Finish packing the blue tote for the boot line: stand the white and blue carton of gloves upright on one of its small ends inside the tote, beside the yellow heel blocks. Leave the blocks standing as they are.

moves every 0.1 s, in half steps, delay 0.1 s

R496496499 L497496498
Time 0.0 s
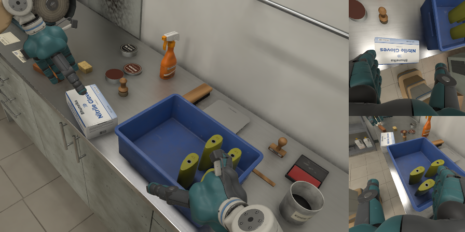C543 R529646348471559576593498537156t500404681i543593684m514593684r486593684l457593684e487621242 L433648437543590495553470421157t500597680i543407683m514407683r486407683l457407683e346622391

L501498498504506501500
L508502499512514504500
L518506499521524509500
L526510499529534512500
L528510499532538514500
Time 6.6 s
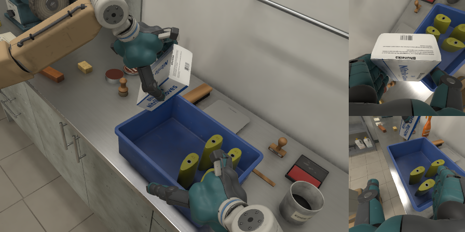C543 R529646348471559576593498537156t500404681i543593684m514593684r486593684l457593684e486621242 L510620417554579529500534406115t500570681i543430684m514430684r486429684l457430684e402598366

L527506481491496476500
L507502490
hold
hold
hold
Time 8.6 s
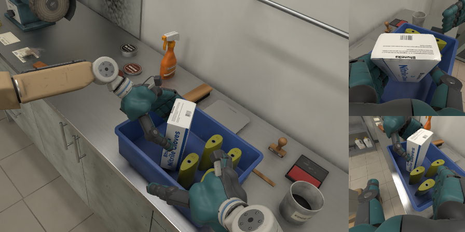C543 R529646348471559576593498537156t500404681i543593684m514593684r486593684l457593684e486621242 L518658402579559483480500402115t500570681i543429684m514429684r486429684l457429684e394610368

hold
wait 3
L491494496
L491498496
L492502494498500499500
L492502494
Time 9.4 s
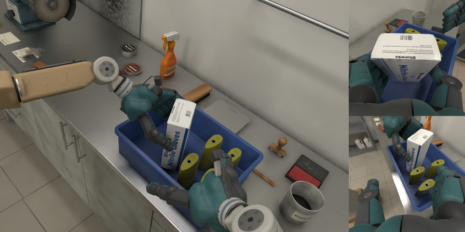C543 R529646348471559576593498537156t500404681i543593684m514593684r486593684l457593684e486621242 L518659402579559483480499402115t500570681i543429684m514429684r486429684l457429684e394609369

L489502494
L489502494
L489504494
L489506494
R496496499 L489492494
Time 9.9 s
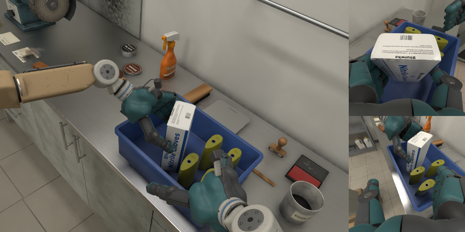C543 R529646348471559576593498537156t500404681i543593684m514593684r486593684l457593684e486621242 L518661402579558483480499402115t500570681i543429684m514429684r486429684l457429684e395607369

hold
hold
hold
hold
hold
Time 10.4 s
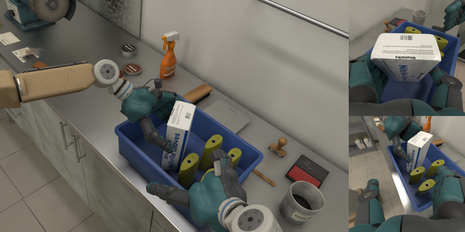C543 R529646348471559576593498537156t500404681i543593684m514593684r486593684l457593684e486621242 L518661402579559483480499402115t500570681i543429684m514429684r486429684l457429684e394608369

Lt500489501i500504501m500504501r500504501l500504501
Lt500497500i500501500m500501500r500501500l500501500
Lt500501500i500499500m500499500r500499500l500499500
Lt500501500i500499500m500499500r500499500l500499500
Lt500502500i500498500m500498500r500498500l500498500
Lt500502500i500498500m500498500r500497500l500498500
Lt500506500i500495500m500494500r500494500l500495500
Lt500508500i500496500m500495500r500494500l500496500
Lm500497500r500497500
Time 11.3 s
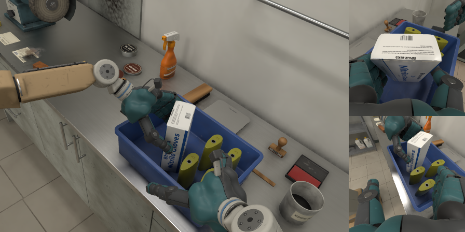C543 R529646348471559576593498537156t500404681i543593684m514593684r486593684l457593684e486621242 L518660402579559483480499402127t500576681i543423684m514423684r486423684l457423684e394608369

Lt500504500
L489490494t500504500i500497500m500497500r500497500l500497500
L477472497t500507500i500493500m500493500r500493500l500493500
L463450502
L450430507500500503500
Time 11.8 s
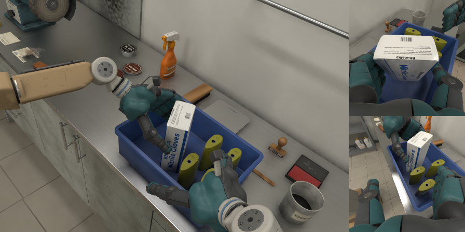C543 R529646348471559576593499537156t500404681i543593684m514593684r486593684l457593684e486621242 L516657402579559483480499402140t500584681i543418684m514418684r486418684l457418684e393611369

L443414509501500508500
L438404508503502515500
L441402508504502521500
L443404509505502524500
L446410509503502525500
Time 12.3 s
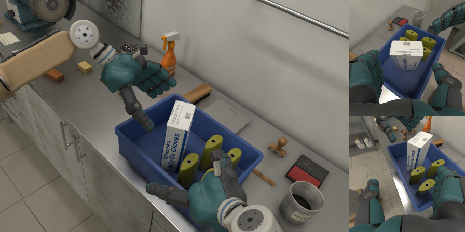C543 R529646348471559576593498537156t500404681i543593684m514593684r486593684l457593684e486621242 L501635405572568486481500402146t500587681i543416684m514416684r486416684l457416684e386616371

L453424509503502522500
L465440506504502518500
L479466504
hold
L494496498499502502500
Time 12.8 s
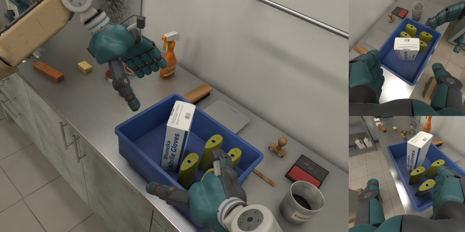C543 R529646348471559576593498537156t500404681i543593684m514593684r486593684l457593684e486621242 L493621407561579488481500402146t500587681i543416684m514416684r486416684l457416684e388607377

hold
hold
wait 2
L494496498
L494494498
L494494498
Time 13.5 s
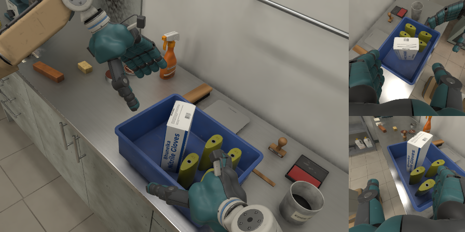C543 R529646348471559576593498537156t500404681i543593684m514593684r486593684l457593684e486621242 L492621407560579487480499402146t500587681i543416684m514416684r486416684l457416684e388607378

hold
hold
hold
hold
hold
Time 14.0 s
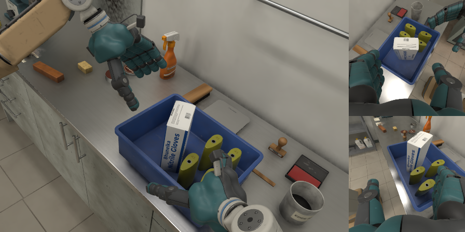C543 R529646348471559576593498537156t500404681i543593684m514593684r486593684l457593684e486621242 L492620407560579487480499402146t500587681i543416684m514416684r486416684l457416684e388607378

hold
hold
hold
hold
hold
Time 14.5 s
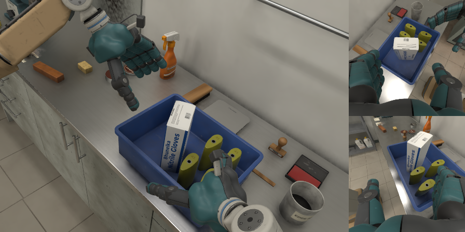C543 R529646348471559576593498537156t500404681i543593684m514593684r486593684l457593684e486621242 L492620407560579487480499402146t500587681i543416684m514416684r486416684l457416684e388607378

done
